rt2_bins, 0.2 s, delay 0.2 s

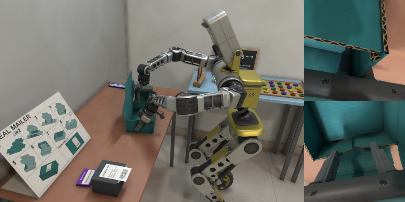R 520 -68 843, 0 2 -100, 100 -1 0, 57. L 533 165 791, 50 0 -87, 0 100 0, 9. Base. Camera 361 1294 1565, 7 -88 -47, -100 -8 0

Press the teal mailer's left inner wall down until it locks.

0 128 128 128 128 128 128 123 128 129 119 128 128 128 234 128 128 128
